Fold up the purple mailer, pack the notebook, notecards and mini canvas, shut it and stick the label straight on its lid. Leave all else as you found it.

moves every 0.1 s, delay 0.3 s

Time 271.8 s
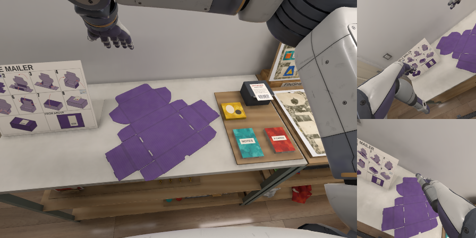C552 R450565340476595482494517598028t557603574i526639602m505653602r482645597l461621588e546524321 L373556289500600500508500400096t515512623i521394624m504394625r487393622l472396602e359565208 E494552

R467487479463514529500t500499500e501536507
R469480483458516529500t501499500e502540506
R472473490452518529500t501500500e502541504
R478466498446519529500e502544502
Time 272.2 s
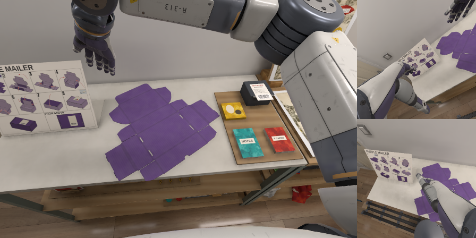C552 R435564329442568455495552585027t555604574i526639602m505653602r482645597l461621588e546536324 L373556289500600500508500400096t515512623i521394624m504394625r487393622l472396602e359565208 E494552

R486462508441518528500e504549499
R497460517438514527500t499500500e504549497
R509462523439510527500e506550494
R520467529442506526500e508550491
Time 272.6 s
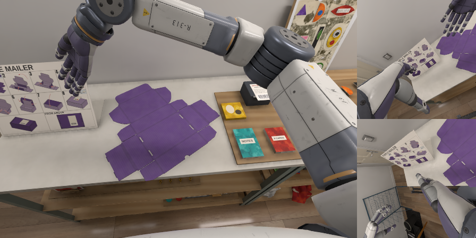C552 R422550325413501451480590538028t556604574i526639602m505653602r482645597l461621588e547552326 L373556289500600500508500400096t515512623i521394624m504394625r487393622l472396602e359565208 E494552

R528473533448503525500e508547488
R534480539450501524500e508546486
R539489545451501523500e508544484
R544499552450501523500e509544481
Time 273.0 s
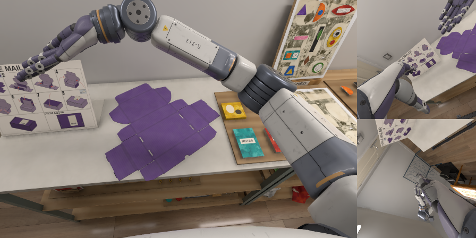C552 R425532335420441492446577466028t555604574i526639602m505653602r482645597l461621588e549572324 L373556289500600500508500400096t515512623i521394624m504394625r487393622l472396602e359565208 E494552

R548511556450502522500e509543478
R551525558450502522500e509543475
R553538556451501521500e509541472
R553550553451500521500e510540470
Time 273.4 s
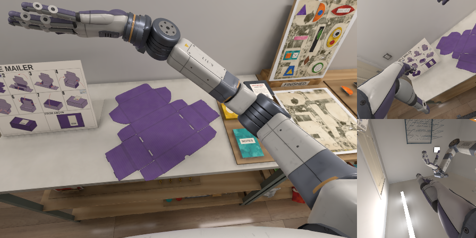C552 R441526356444430544428515432028t555604574i526639602m505653602r482645597l461621588e553590317 L373556289500600500508500400096t515512623i521394624m504394625r487393622l472396602e359565208 E494552

R553560547451500521500e510537468
R551569539451499520500
R549576530453498520500l500499500
R546581522455498518500
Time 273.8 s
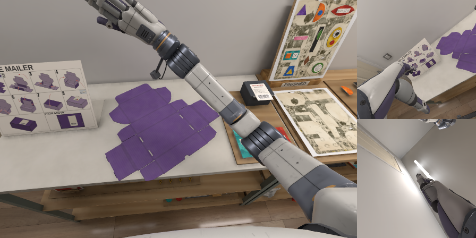C552 R461539378460458581432454443028t555604574i526640602m505653602r482645597l461621588e557606307 L373556289500600500508500400096t515512623i521394624m504394625r487393622l472396602e359565208 E494552

R545587516456499513500i501503496e512524466
R542591511458500503500l499504495e512518472
R535585506465498491500e511510482
R531574503473496483500l499504495e511503493
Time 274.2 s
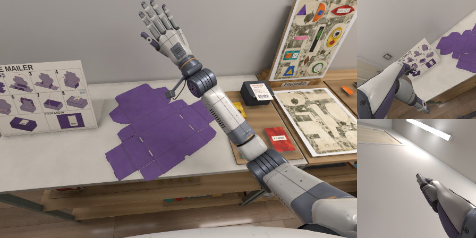C552 R485575394462515591457410497028t555604574i526640602m505653602r482645597l461619590e562619293 L373556289500600500508500400096t515512623i521394624m504394625r487393622l472396602e359565208 E494552

R528562499478493480500e510498499
R527554494481491479500e510496501
R526546488483489481500e510496503
R526540484485488483500e510496502
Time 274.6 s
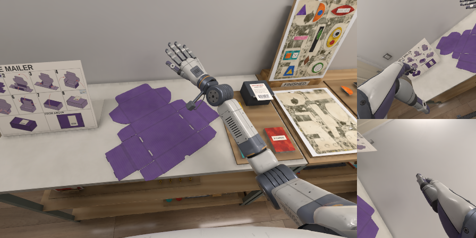C552 R500612396463561570450423540028t555604574i527640602m505653602r482645597l461620588e568624285 L373556289500600500508500400096t515512623i521394624m504394625r487393622l472396602e358565208 E494552

R526533482486487486500e510496502
R525526481487487489500e509495503
R524521481488488492500e508496502
R524516481489489494500e507497502
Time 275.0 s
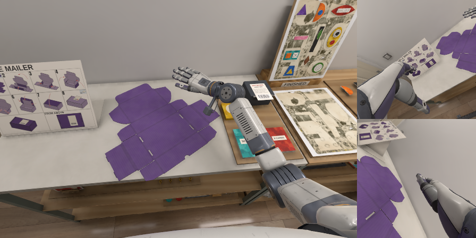C552 R512634391475584547426452547028t555604574i527640602m505653602r482645597l461620588e572622285 L373556289500600500508500400096t515512623i521394624m504394625r487393622l472396602e359565208 E494552

R522511482490490497500e506498501
R521507484491491498500e505498501
R520503486492493499500e504498500
R518502488493495500500e503499500
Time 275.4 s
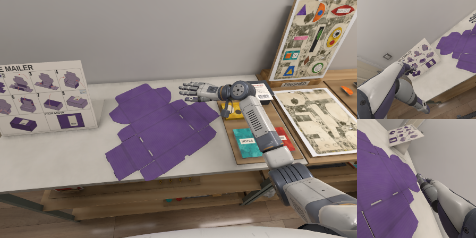C552 R521643383479593530414468540028t555604574i527640602m505653602r482645597l461620588e576621285 L373556289500600500508500400096t515512623i521394624m504394625r487393622l472396602e359565208 E494552

R515501489494496501500e502499499
R512500491495497501500e502500499
R509499494497497501500e501500500
R506500496498498501500
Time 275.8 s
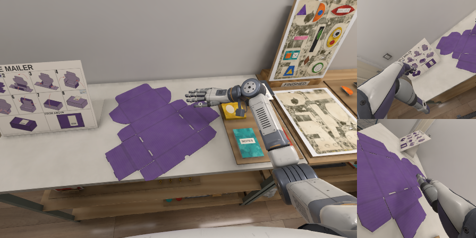C552 R530645376478596516409474533028t555604574i527640602m505653602r482645597l461620588e578620285 L373556289500600500508500400096t515512623i521394624m504394625r487393622l472396602e359565208 E494552

R503499498
R502500499
hold
hold
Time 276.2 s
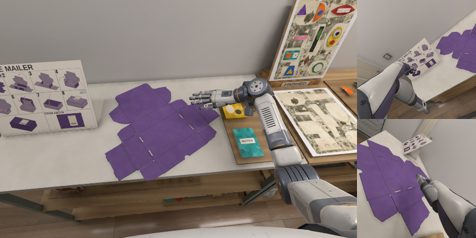C552 R534645372475597509408474530028t555604574i527640602m505653602r482645597l461621588e578620285 L373556289500600500508500400096t515512623i521394624m504394625r487393622l472396602e359565208 E494552

hold
Ri500503496 Lt509495502i500496498m500499500
Lt540471500i501488494m500489498r500496499l500499499
Lt559440485i504472483m500473493r498485494l497496497
Lt549415465i505464474m500465486r497476489l493488491
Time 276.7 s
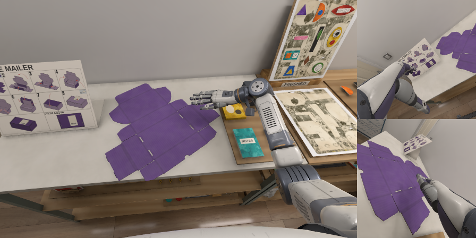C552 R535645372475597508408474531028t555604574i527640601m505653602r482645597l460621588e579620285 L373556289500600500508500400096t515512623i521394624m504394625r487393622l472396602e359565208 E494552

Lt507411452i505471476m500470483r496473484l489482485
Lt483438464i503486486r497482487l491484485
Li501496495m501490491r498490491l494490488
Li500497496m501494495r499493493l498497496
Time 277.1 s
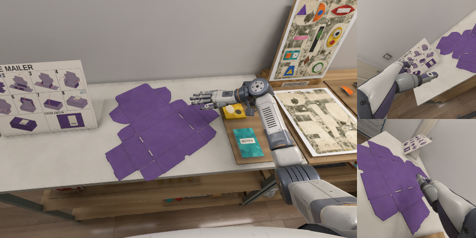C552 R535645372476597508408474531028t555604574i526640601m505653602r482645597l460621588e579620285 L373556289500600500508500400065t580443602i525365606m504363616r485374614l468390599e359565208 E494552

Lt494496499i500497496m500496496r499494493l499498497
L499501500m500498497
L498504500500499500500
L495509500499498500500t499500500m500499499
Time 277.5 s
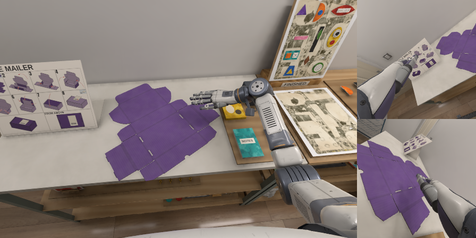C552 R535645372476597508408474531028t555604574i526640601m505653602r482645597l460621588e579620285 L373556289500600500508500400029t559398575i526359601m505348604r483358601l461379588e359565208 E494552

L492515500499498500500t501500500
L489521500499497500500t500500499e505513493
L487527500498496500500t500499500e506517491
L486534499498496501500e508519491
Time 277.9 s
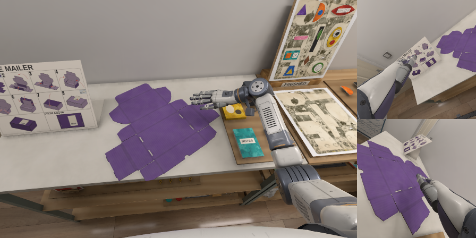C552 R535645372475597508408474531028t555604574i526640601m505653602r482645597l460621588e579620285 L372558289500600500509500400028t555396575i526359601m504347602r482355597l461379588e359565207 E494552

L486540499497496501500e510522487
Rl500499500 L487546498497496500500t501500500e512526488
L490551498497497500500t500500501e515529488
L495557498497498500500e517532489
